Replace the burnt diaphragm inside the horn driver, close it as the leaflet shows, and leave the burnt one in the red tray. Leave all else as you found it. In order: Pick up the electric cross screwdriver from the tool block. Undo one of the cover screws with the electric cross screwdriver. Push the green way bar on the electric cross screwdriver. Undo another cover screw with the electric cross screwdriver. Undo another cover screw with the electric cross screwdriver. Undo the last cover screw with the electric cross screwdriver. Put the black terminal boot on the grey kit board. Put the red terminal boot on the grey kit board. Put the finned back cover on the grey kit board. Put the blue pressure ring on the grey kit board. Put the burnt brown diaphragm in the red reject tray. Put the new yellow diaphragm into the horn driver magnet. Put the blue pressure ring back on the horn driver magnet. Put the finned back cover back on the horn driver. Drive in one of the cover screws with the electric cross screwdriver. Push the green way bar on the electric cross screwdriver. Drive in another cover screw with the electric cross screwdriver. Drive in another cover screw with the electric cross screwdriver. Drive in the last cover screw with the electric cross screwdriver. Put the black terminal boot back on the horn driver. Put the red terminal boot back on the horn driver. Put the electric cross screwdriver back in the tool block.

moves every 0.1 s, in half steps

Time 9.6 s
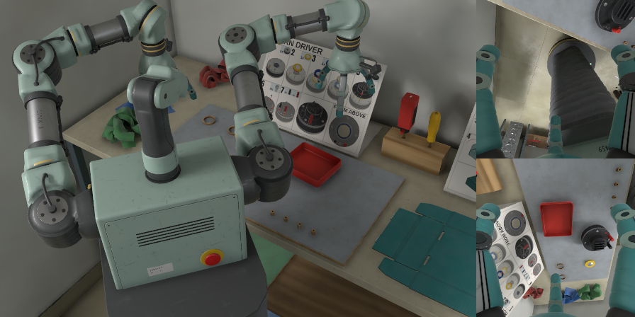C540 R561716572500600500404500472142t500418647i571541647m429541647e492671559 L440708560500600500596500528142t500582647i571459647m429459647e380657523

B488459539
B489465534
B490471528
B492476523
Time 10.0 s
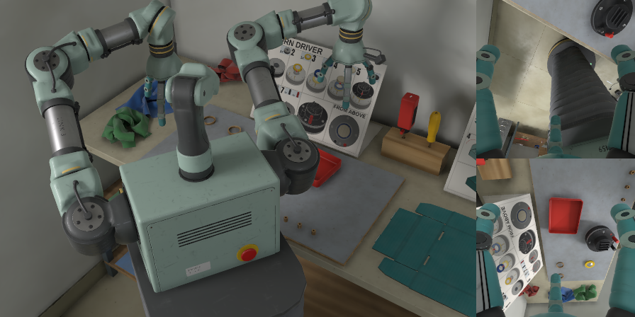C540 R564716581500600500407500462142t500418647i571541647m429541647e497671562 L445709558500600500593500537142t500582647i571459647m429459647e389657515

B494482517
B496488512
B498494506
hold
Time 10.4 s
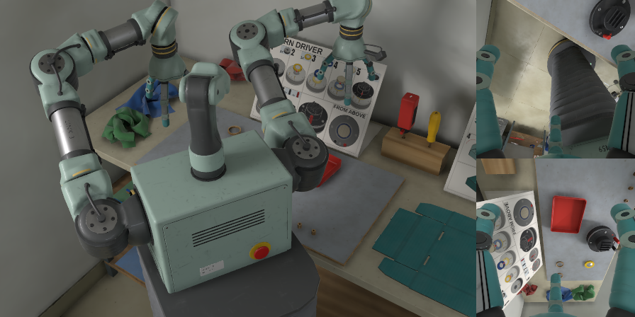C540 R564716584500600500409500460142t500418647i571541647m429541647e498671563 L446708558500600500592500540142t500582647i571459647m429459647e392657512

hold
hold
hold
hold
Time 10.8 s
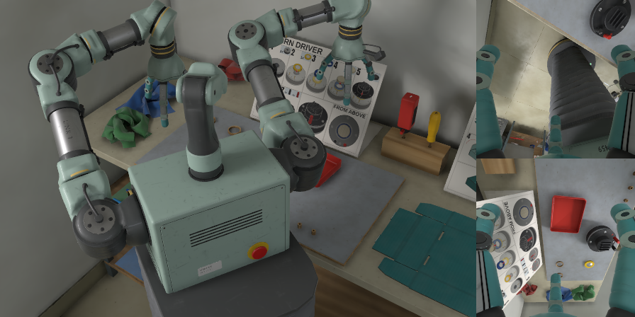C540 R564716584500600500408500460142t500418647i571541647m429541647e499671564 L446708558500600500592500540142t500582647i571459647m429459647e393657512

hold
hold
R498496493499502499500
R501498490494502497500 L496498496
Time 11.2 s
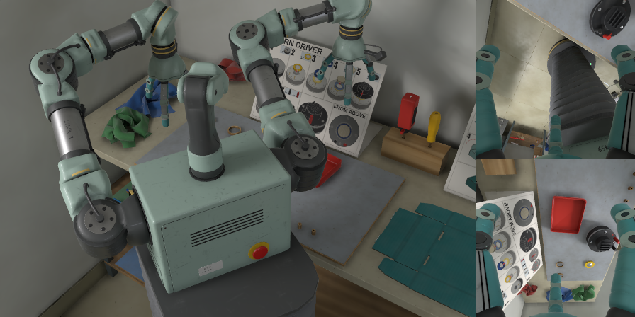C540 R564716584500600499408500460142t500418647i571541647m429541647e499671564 L446708558500600500592500540142t500582647i571459647m429459647e393657512

R505498486493504496500
R509500481490504496500
R512498479487506493500e506522508
R514498474484508493500e507526510
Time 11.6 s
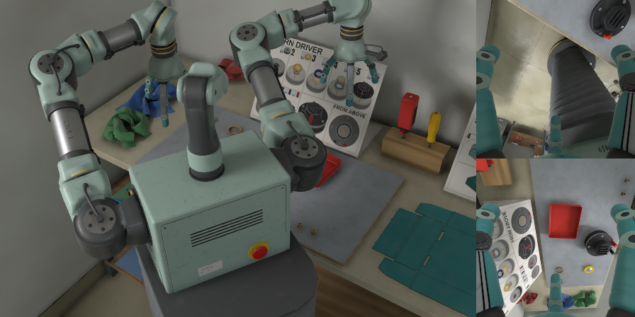C540 R566716581503600492407500463142t500418647i571541647m429541647e499672564 L446708558500600500592500540142t500582647i571459647m429459647e393657512

R515498470481510491500e509530511
R516498466480510489500e507530510
R518496464476512488500e507532510
R520492461474514486500e507534510
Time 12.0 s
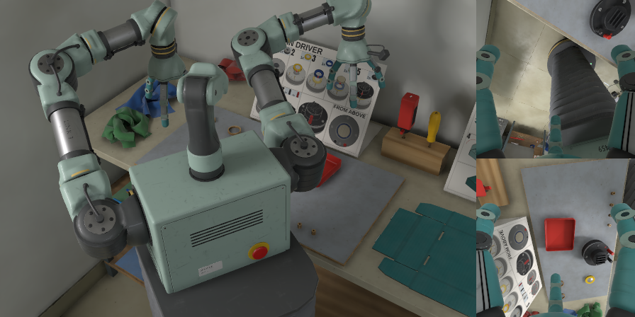C540 R569716575508598480405502469142t500418647i571541647m429541647e500677566 L446709558500600500592500540142t500582647i571459647m429459647e393657512

R522490457471516484500e513540512
R522488454470516482500e513544512
R522484451467518479500e512546511
R522478451464520477500e514548511
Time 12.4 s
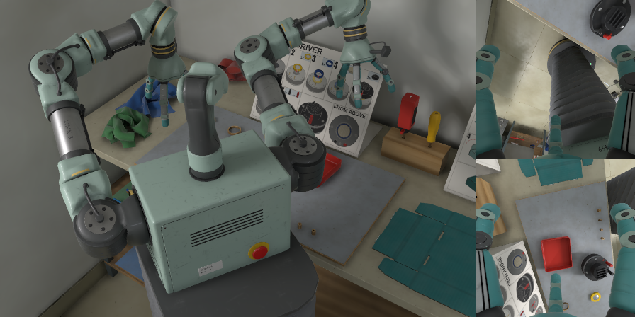C540 R573714567516591461403507478142t500418647i571541647m429541647e502683568 L446708558500600500592500540142t500582647i571459647m429459647e393657512

R520472450463524475500e516550510
R517468450461526471500e519552509
R514462450460526470500e516556507
R513458452458526466500e520560508
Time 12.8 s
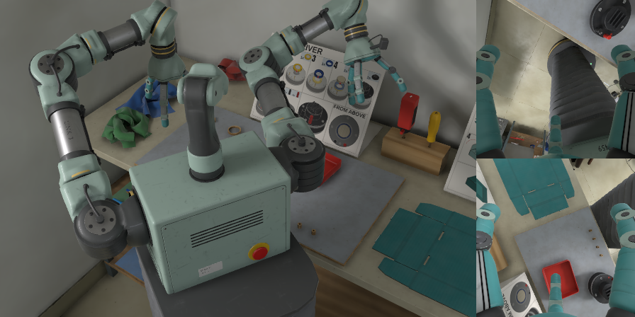C540 R577709559523576439403520489142t500418647i571541647m429541647e505692569 L446709558500600500592500540142t500582647i571459647m429459647e393657512

R508450455457528461500e521556507
R503446459455530457500e526560505
R495442465455532454500e524566501
R487438471454532450500e525566499
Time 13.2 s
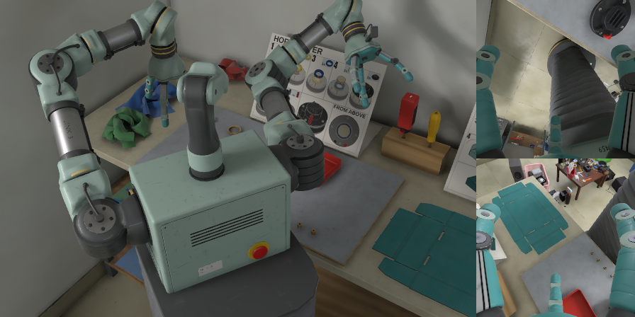C540 R577699552526550418410543498142t500418647i571541647m429541647e509703570 L446709558500600500592500540142t500582647i571459647m429459647e393657512

R480434478454532444500e527564498
R471434486452532440500e531564497
R463434495452530437500e532570492
R453438502451530436500e532568489
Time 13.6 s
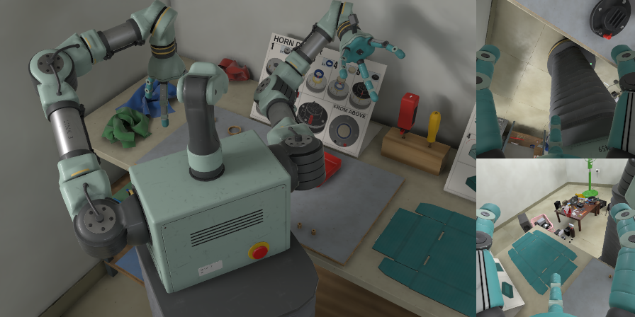C540 R572687550521516404430571497142t500418647i571541647m429541647e514714569 L446708558500600500592500540142t500582647i571459647m429459647e393657512

R445446511449528435500e529568487
R437454517451530439500e528560485
R433464521449530449500
R431472520453534463500
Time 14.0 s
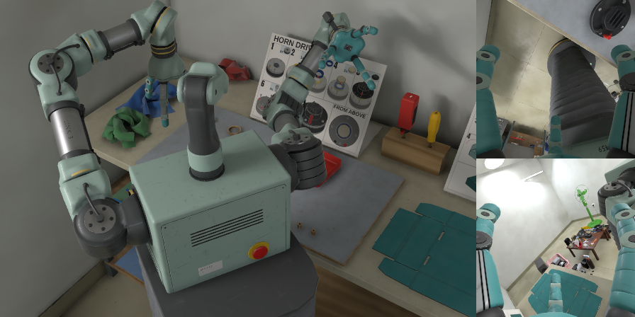C540 R561679554504482402456588482142t500418647i571541647m429541647e519726567 L446708558500600500592500540142t500582647i571459647m429459647e393657512

R435478518456540480500e508534489
R440482517460546495500e500524492
R445486520463552509500e496518493
R451488525465560519500e493516493
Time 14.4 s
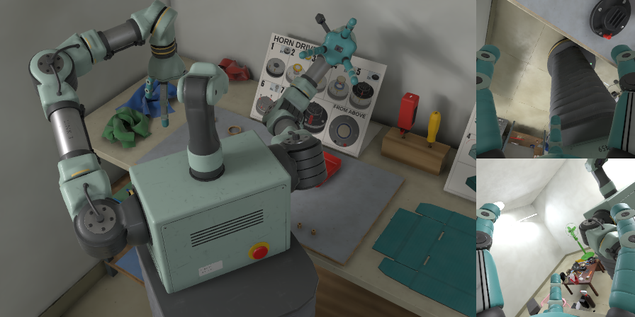C540 R550676558478459411452584473142t500418647i571541647m429541647e519730565 L446708558500600500592500540142t500582647i571459647m429459647e393657512

R458488532467568526500e500520492
R465488539472576529500e514524491
R477490542484584526500e539528491
R488490533502584518500e566528489
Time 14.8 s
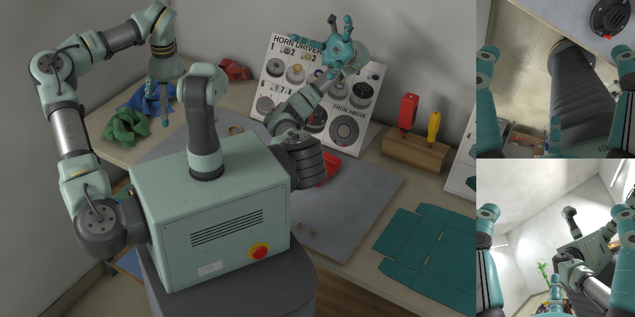C540 R544674566451442435430571489142t500418647i571541647m429541647e520733564 L446709558500600500592500540142t500582647i571459647m429459647e393657512

R496488521519580509500e593526487
R499488510533574501500e607524481
R499490504541568495500e616518478
R496494502549560489500
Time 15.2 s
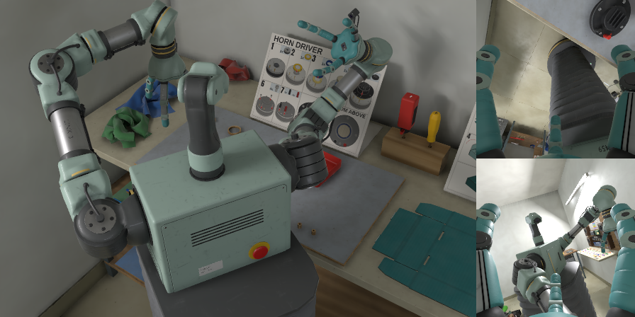C540 R544673569427452452434568532142t500418647i571541647m429541647e536737562 L446708558500600500592500540142t500582647i571459647m429459647e393657512

R493498502553552485500
R490504504556546482500
R489512506559542479500
R483518509553536468500
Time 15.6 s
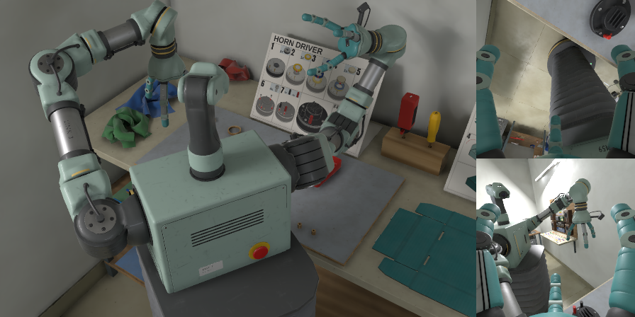C540 R542675571411476462455557569142t500418647i571541647m429541647e557737556 L446708558500600500592500540142t500582647i571459647m429459647e392657512

R472524518529526447500
R462526525484520427500
R460526528443520423500
R464522526421524430500e552450486
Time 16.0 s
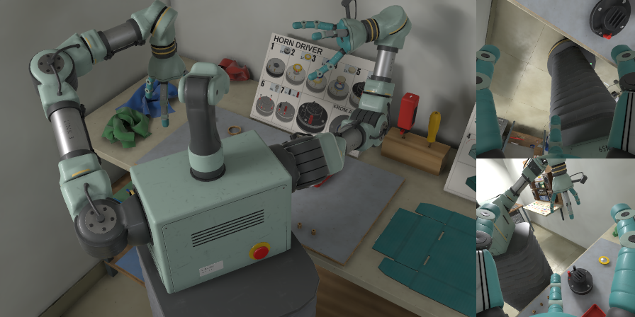C540 R536681576404511473490575565142t500418647i571541647m429541647e574729550 L446708557500600500592500540142t500582647i571459647m429459647e392657512

R469518523414528437500
R476518522414534442500
R482520519417538445500
R488522519418542449500e524464492
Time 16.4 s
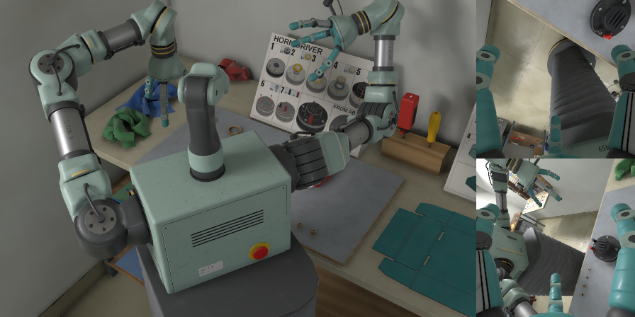C540 R532686580407532480529594518142t500418647i571541647m429541647e579722549 L446708558500600500592500540142t500582647i571459647m429459647e392657512

R492524517420546451500e525462491
R496524518423550454500e524466490
R500528520424554455500e522466491
R505530518427558458500e521466492
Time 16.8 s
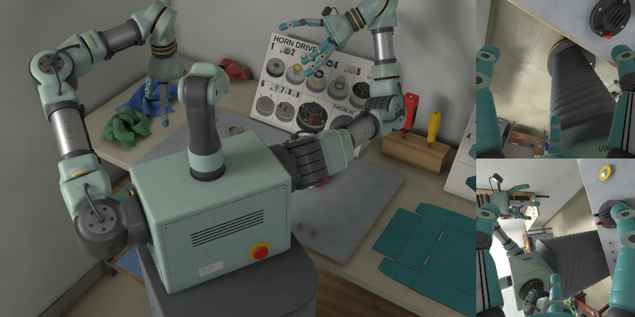C540 R532691585414550488551578464142t500418647i571541647m429541647e583716547 L446709557500600500592500540142t500582647i571459647m429459647e392657512

R509530517430560458500e521466490
R513530515433562460500e521468487
R520530514436566463500e521470487
R523532514437568465500e518474487
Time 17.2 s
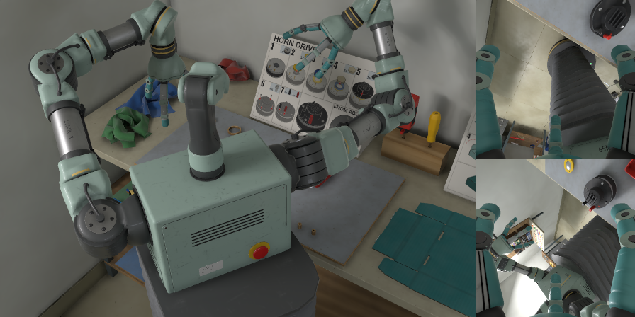C540 R535697588424565494543543421142t500418647i571541647m429541647e587711545 L446708558500600500592500540142t500582647i571459647m429459647e392657512

R527532512441570466500e518474487
R529532511444570469500e518472487
R531532508448572470500e519478483
R534532508451572473500e518478484
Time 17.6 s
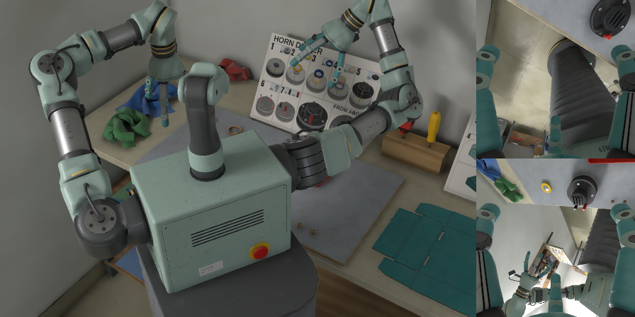C540 R540704591437578499509507401142t500418647i571541647m429541647e591707542 L446708558500600500592500540142t500582647i571459647m429459647e392657512

R538530506454574473500e517476485
R540530505458574474500e517482483
R541528503460574475500e515482484
R542528502464572477500e514482486
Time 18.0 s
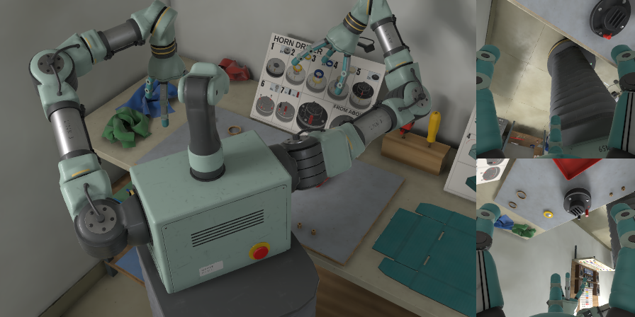C540 R548710592450587503466484408142t500418647i571541647m429541647e594703539 L446708558500600500592500540142t500582647i571459647m429459647e392657512

R544528500466572478500e514482486
R544528498470570479500e514488483
R545526496471568481500e514486486
R545524493474568481500e512488484
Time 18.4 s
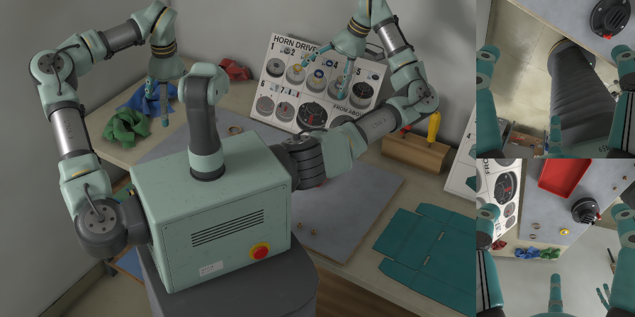C540 R556715593463593504429475434142t500418647i571541647m429541647e597700535 L446708558500600500592500540142t500582647i571459647m429459647e392657512

R545524493476566482500e512488487
R544522492480564483500e511490486
R544522492483562483500e510492487
R542520491484560485500e511494488
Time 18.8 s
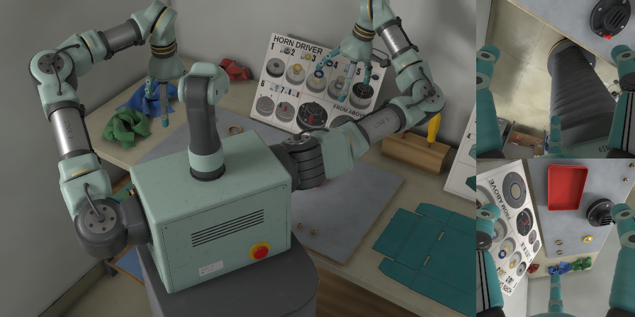C540 R564719592474596505408477469142t500418647i571541647m429541647e600698532 L446708558500600500592500540142t500582647i571459647m429459647e392657512

R541520489484558485500e510496490
R541518489486554486500e507496490
R539516488488552486500e507496490
R538514486490550487500e507496490
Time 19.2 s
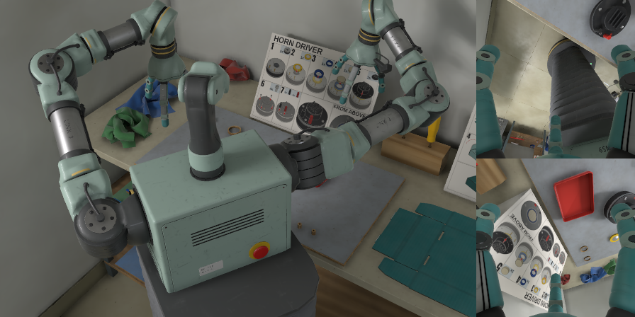C540 R572723591483599504401483502142t500418647i571541647m429541647e601697529 L446708558500600500592500540142t500582647i571459647m429459647e392657512

R535514487493546487500e507496490
R532514487493544487500e505496491
R531512488494540489500e504498493
R528512488496538490500e503498494
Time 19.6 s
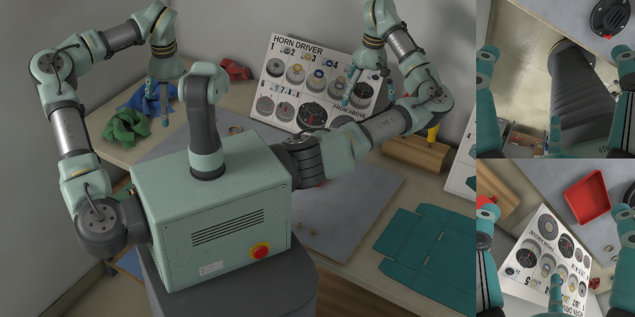C540 R578726589491600503404491528142t500418647i571541647m429541647e603696527 L446708557500600500592500540142t500582647i571459647m429459647e392657512

R525510488494534492500e503500494
R524508487496532493500
R522506488496528493500
R521506490498526493500
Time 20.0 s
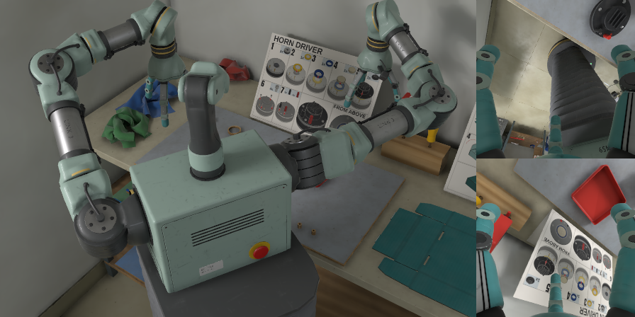C540 R582728588496600501411496545142t500418647i571541647m429541647e604695525 L446708558500600500592500540142t500582647i571459647m429459647e392657512

R517506491498522493500
R514504491498518493500
R511502491498516496500
R508502491500512497500
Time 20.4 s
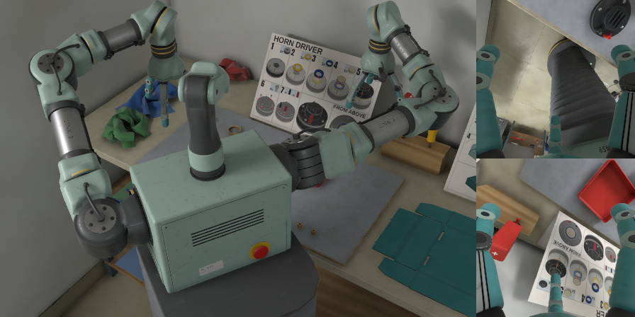C540 R585729587499600500417499555142t500418647i571541647m429541647e605695524 L446708558500600500592500540142t500582647i571459647m429459647e392657512

R507500493499510499500
R503500494
hold
hold
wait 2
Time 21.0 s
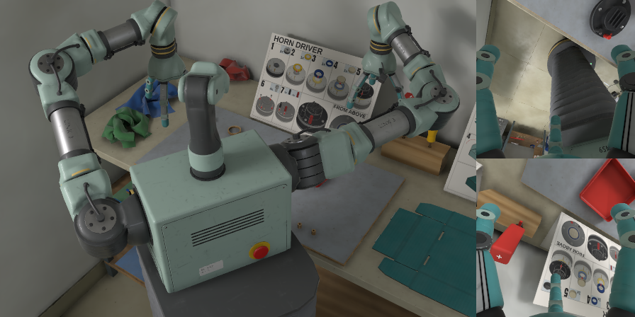C540 R586729586500600500418500558142t500418647i571541647m429541647e605695523 L446708558500600500592500540142t500582647i571459647m429459647e392657512

hold
R498496493
R498494493
hold
hold
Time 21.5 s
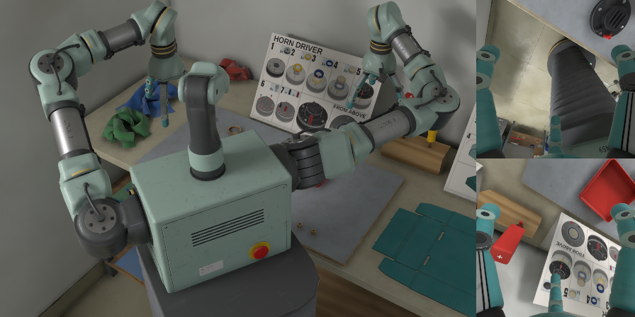C540 R586729586500600500418500558142t500418647i571541647m429541647e605694523 L446708557500600500592500540142t500582647i571459647m429459647e392657512

hold
R500498497t500501500i499500500m501500500
R514498497t500509500i492496500m508496500
R533498501t500512500i490494500m510494500
R560498507501500499500t500511500i491494500m509494500
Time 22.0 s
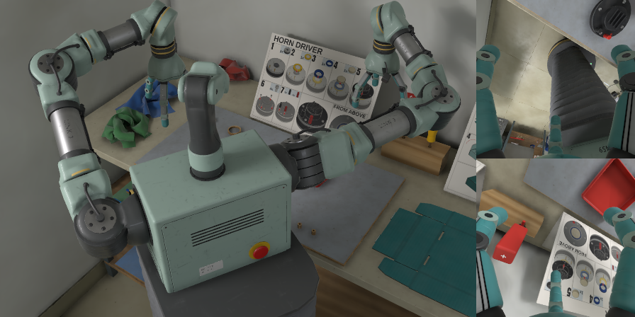C540 R589729586499600500418500558127t500429647i562536647m438536647e605694522 L446708558500600500592500540142t500582647i571459647m429459647e392657512

R581500517t500507499i491495499m509495499
R600504532t500506500i491495500m509495500
R606508543t500505500i490495500m509495500
R592512549t500506500i490494500m510494500
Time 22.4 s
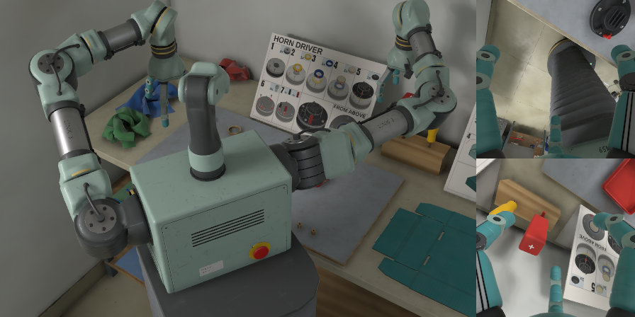C540 R606730593499600500418499558105t500436647i551530647m449530647e604696525 L446708557500600500592500540142t500582647i571459647m429459647e392657512

R573512548t500507500i490494500m510494500
R552508541t500508500i490494500m510494500
R535502530t500508500i490494500m510494500
R520498517t500508500i495497500m509495500
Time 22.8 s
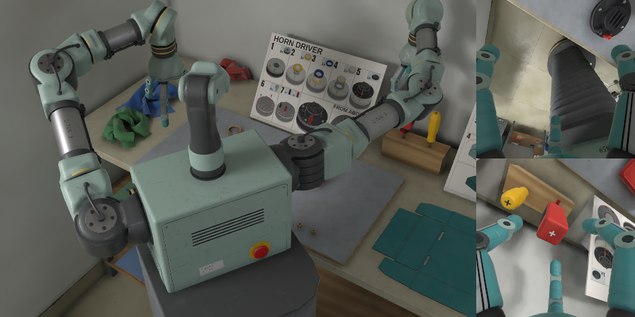C540 R615732600499600500418500558079t500446647i539522647m461522647e598695534 L446709558500600500592500540142t500582647i571459647m429459647e392657512

Rt500508500i496497500m504497500
Rt500509500i497498500m503498500
R500496497t500501499i497498499m503498499
Rt500510498i484491496m516491496
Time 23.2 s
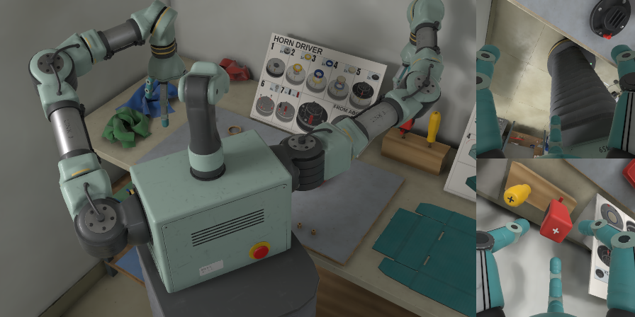C540 R616732600500600500418500558067t500454646i535520646m466519646e597695535 L446708557500600500592500540142t500582647i571459647m429459647e392657512

Rt500505500i499500500m501500500
Rm496502501
R496500496t500501501
R490512496
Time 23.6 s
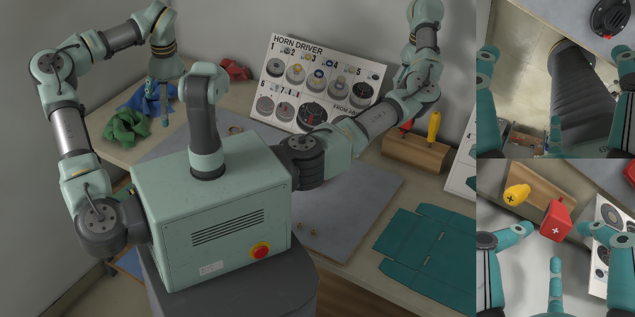C540 R615733600500600500418500558063t500460646i534520647m466519647e597695535 L446708558500600500592500540142t500582647i571459647m429459647e392657512

R486528497m499501500
R487550499e505516491
R493568499e510518490
R497586497
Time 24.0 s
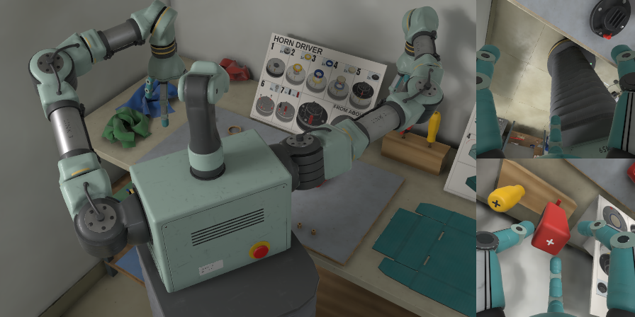C540 R614742601501600500418501558063t500460647i534520647m466520647e599697533 L446708558500600500592500540142t500582647i571459647m429459647e392657512

R499594499501502501500
R499588499
R500574497
R498556496
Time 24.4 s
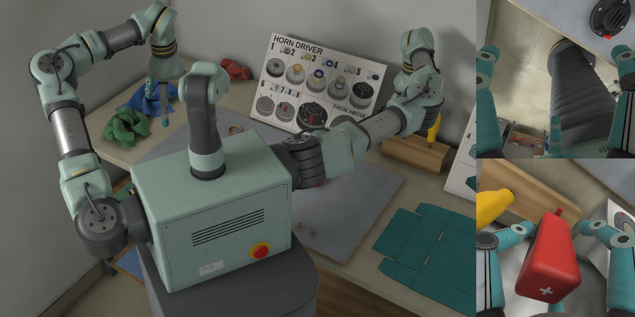C540 R614757601500600500419500558063t500460647i534520647m466520647e600700531 L446708558500600500592500540142t500582647i571459647m429459647e392657512

R500538494t500501500i499499500m501499500
R501522493t500509498i489494497m511494497
R505510491t500501500i499499500m501499500
Rt500509498i489493497m511493497
